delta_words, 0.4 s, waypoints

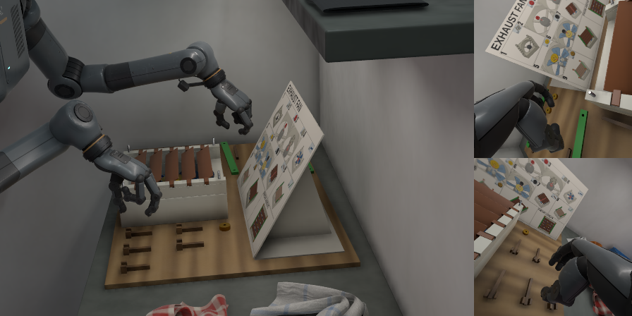R -246 619 1359, 1 100 -1, 98 -1 -20, 45, tips 17 16 123, 26 77 125, 6 77 124, -13 41 66. L -38 614 1809, 2 97 24, -86 -10 49, 19, tips 17 -22 108, 26 -71 109, 6 -44 75, -13 -40 67. Base. Camera 741, -2 36 93, 100 5 0

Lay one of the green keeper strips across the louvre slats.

R up 1 open 1t500500500i500501499m500500500r500500500 L left 15 down 45 away 55 tipnear 10 ccw 31 tipright 3 open 1t500500500i500500500m500500501r500500500 B500500500
